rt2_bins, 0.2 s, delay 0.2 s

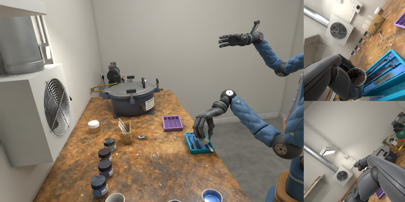R 450 -77 450, -16 99 -2, 99 16 -2, 96, tips 17 -13 122, 29 106 124, 6 107 125, -18 107 121. L 424 323 72, -13 49 -86, -55 -76 -35, 38, tips 17 -17 124, 26 -71 125, 6 -71 125, -14 -64 121. Camera 117 1024 529, 60 -72 -35, -78 -62 -7

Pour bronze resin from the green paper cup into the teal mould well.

0 128 128 128 128 128 128 0 128 128 128 128 128 128 128 128 128 128 128 128 128 129 128 119 121 128 195 128 128 128 128 128 128 128 128 128 128 128 128
